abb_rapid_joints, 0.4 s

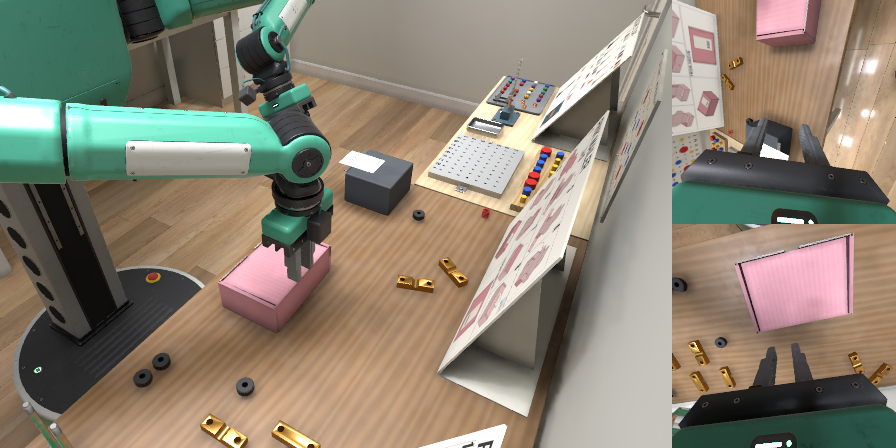R joints 102 13 -111 71 -72 77 55, 692 -42 123, -1 0 -100, 2 100 0, 22. L joints 104 59 -110 133 58 -68 -14, 532 226 142, 54 -8 -84, -83 9 -55, 47. Torso joints 577. Base. Camera 992 -473 632, -38 68 -63, 86 50 2
T_ROB_R: MoveAbsJ [101.9,13.2,-110.9,70.7,-72.5,77.0,54.6], vmax, fine, tool0;
T_ROB_R: g_MoveTo 22.2;
T_ROB_L: MoveAbsJ [104.1,59.1,-109.6,133.1,57.5,-67.5,-14.3], vmax, fine, tool0;
T_ROB_L: g_MoveTo 47.1;
Set_torso [576.8];
Set_base [0.0,0.0,0.0];

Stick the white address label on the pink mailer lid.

T_ROB_R: MoveAbsJ [101.8,13.3,-110.9,70.7,-72.4,77.1,54.4], vmax, fine, tool0;
T_ROB_L: MoveAbsJ [101.2,86.4,-111.7,139.3,44.3,-51.1,-32.5], vmax, fine, tool0;
T_ROB_L: g_MoveTo 43.1;
